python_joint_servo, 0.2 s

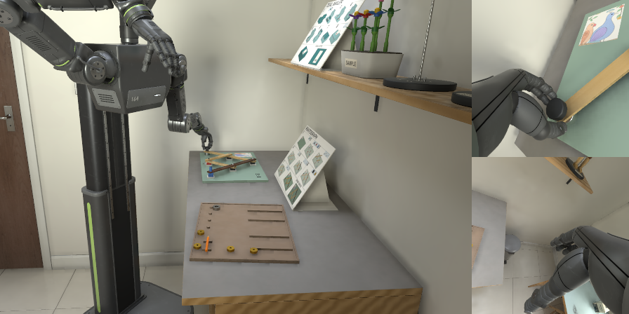R joints -2 123 23 116 -74 62 -140, 452 -306 582, 0 0 -100, 100 0 0, 81, tips 13 -10 103, 18 89 104, 3 90 105, -11 90 102, -24 88 86. L joints -11 19 113 66 22 -54 -31, -85 696 60, 1 0 -100, -5 -100 0, 36, tips 13 -15 104, 20 -64 106, 5 -63 105, -9 -35 47, -19 -35 43. Torso joints 916. Base. Camera 1067 -1019 657, -46 83 -30, 87 50 3
right.servo_j([-0.031, 2.138, 0.408, 2.027, -1.299, 1.085, -2.451])
right.gripper.move(0.081)
right.move_thumb(0.013, -0.010, 0.103)
right.move_index(0.018, 0.089, 0.104)
right.move_middle(0.003, 0.090, 0.105)
right.move_ring(-0.011, 0.090, 0.102)
right.move_little(-0.024, 0.088, 0.086)
left.servo_j([-0.194, 0.323, 1.969, 1.146, 0.381, -0.949, -0.544])
left.gripper.move(0.036)
left.move_thumb(0.013, -0.015, 0.104)
left.move_index(0.020, -0.064, 0.106)
left.move_middle(0.005, -0.063, 0.105)
left.move_ring(-0.009, -0.035, 0.047)
left.move_little(-0.019, -0.035, 0.043)
torso.move(0.916)
base.move(0.000, 0.000, 0.000)

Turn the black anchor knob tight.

right.servo_j([-0.032, 2.139, 0.408, 2.027, -1.298, 1.085, -2.451])
left.servo_j([0.072, 0.367, 2.061, 1.229, -0.294, -0.878, 0.105])
left.gripper.move(0.040)
left.move_thumb(0.013, -0.014, 0.104)
left.move_index(0.020, -0.066, 0.105)
left.move_middle(0.005, -0.065, 0.106)
left.move_ring(-0.009, -0.034, 0.052)
left.move_little(-0.018, -0.033, 0.048)
